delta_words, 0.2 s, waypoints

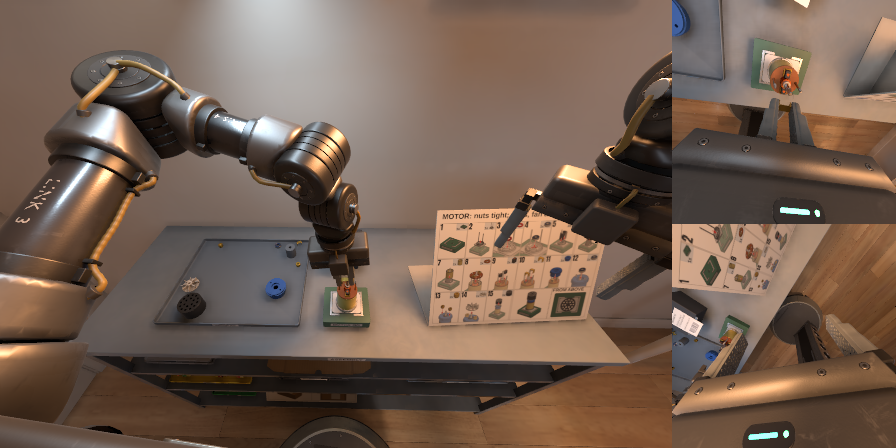R 298 249 196, 0 100 0, 70 0 -71, 110. L 19 420 280, 15 99 -1, 99 -15 -2, 16. Base. Camera 589, 0 67 74, 100 0 0

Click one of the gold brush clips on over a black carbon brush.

R left 1 away 1 L right 4 down 20 tipaway 0 close 15
